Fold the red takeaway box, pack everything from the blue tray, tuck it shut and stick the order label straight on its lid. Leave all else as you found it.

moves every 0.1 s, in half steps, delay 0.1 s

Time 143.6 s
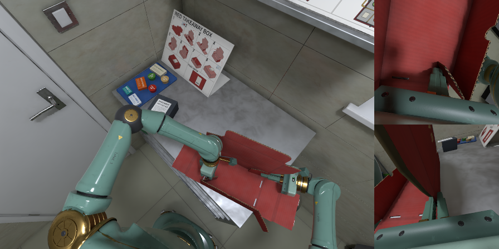C563 R565699290412533535537501593006e584673205 L514704286510595470456477413000e444620316

L498500483
L487498535503498496500e477494508
L471498567504488495500e451490515
L449496574507472492500
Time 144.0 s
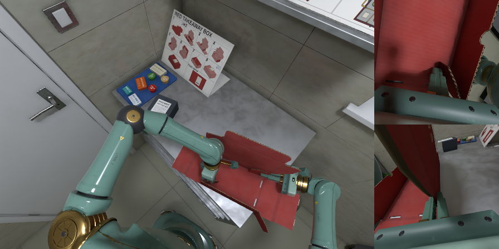C563 R565699290412533535537501593006e584673205 L513703287511595471457478413000e446620316

L438494566504456491500
L442490560494444489500
L454490557486440487500
L462488560480440484500
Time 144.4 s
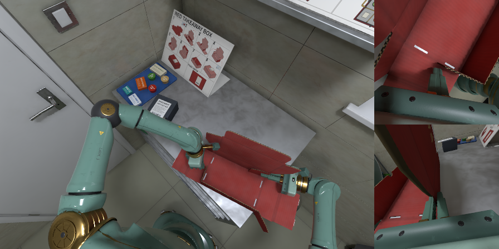C563 R565699290412533535537500593006e584673205 L502702300526593476487479403000e427617319

L469488560477440483500e407514497
L474488560475440484500e416516492
L481488561470442487500e431522490
L490490560465444490500e452528492
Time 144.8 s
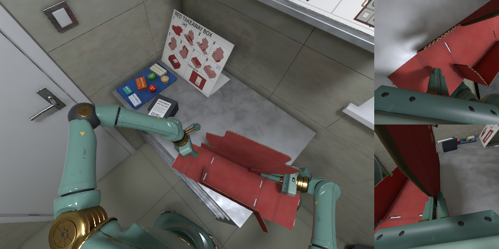C563 R565699290412533535537501593006e584673205 L496700311545586477520465409000e407620319

L500494562459448493500e472530495
L507494562458448494500e482540496
L525494562459450495500e503544501
L552498556461456499500e536546507
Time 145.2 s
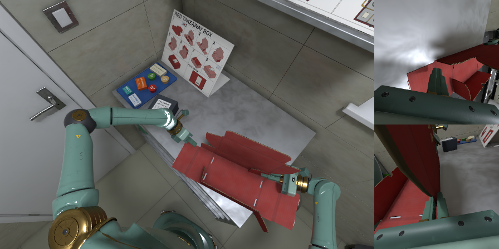C563 R565699290412533535537501593006e584673205 L495698326561575474551438441000e400626318

L559502541470468500500e546540509
L535502517487484501500e525522504
hold
hold
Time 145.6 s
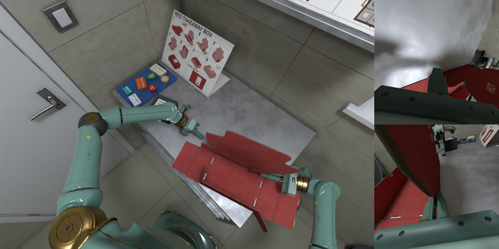C563 R565699290412533535537501593006e584673205 L504698333566570474560429463000e407634319

hold
hold
hold
L499500498
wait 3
L530504488
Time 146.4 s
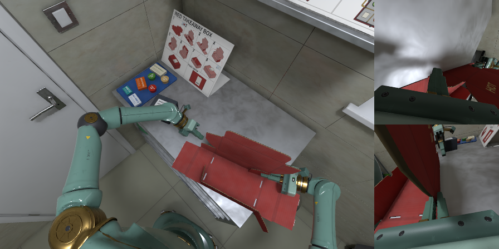C563 R565699290412533535537501593006e584673205 L503698333566570474560429463000e406634319

L553510475500502500500
L532510459
L493504449503500501500
L475500438511500499500
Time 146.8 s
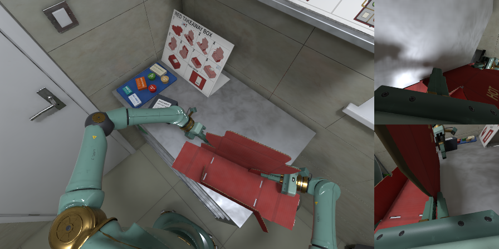C563 R565699290412533535537501593006e584673205 L510700328566570473560430462000e411635320

L482500435518500499500e481450499
L495500446520498503500e510436501
L506500460519496505500e538426502
L509500470517498506500e555422500
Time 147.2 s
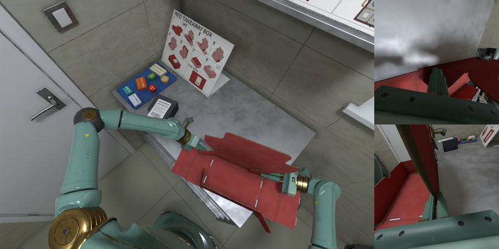C563 R565699290412533534537501593006e584673205 L507700316566573482561434455000e408625319

L507502471517500506500e551438497
L512504468520498512500e538482499
L529502461529492520500e541522505
L547500465540484526500
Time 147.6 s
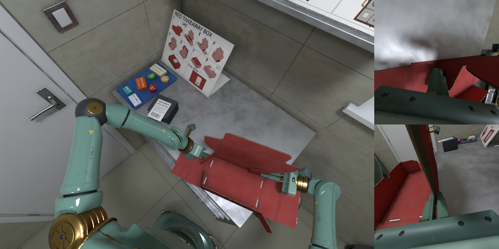C563 R565699290412533534537501593006e584673205 L509700309562578492564444448000e417614319

L563494477541482528500
L564494487533484527500
L555496500523486521500
L544498510516490516500
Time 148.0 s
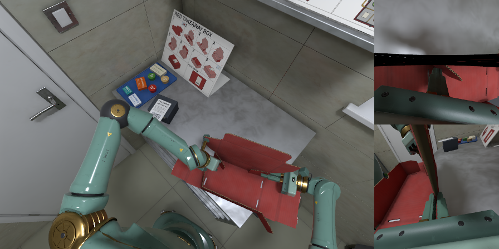C563 R565699290412533534537501593006e584673205 L519700304545587519579471445000e438614317

L536498516511494512500
L518498513505498504500
L479500495493504492500
L440500490482510480500
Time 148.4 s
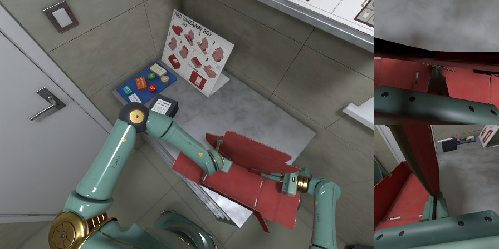C563 R565699290412533535537501593006e584673205 L527700306536589528583483448000e451612313

L418500500472516470500
L415498520466518468500
L412496535467514470500e328530508
L414490547471508473500e341530490
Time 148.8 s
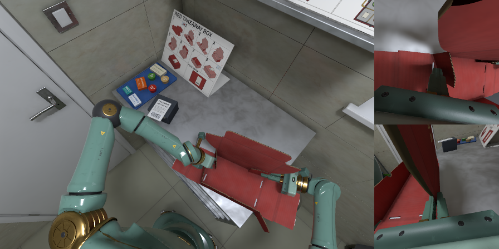C563 R565699290412533535537500593006e584673205 L514700306551585512575463445000e423618320

L414486555480500477500e354538476
L416486558485494481500e374532467
L416486558488492482500
L417484560488492482500
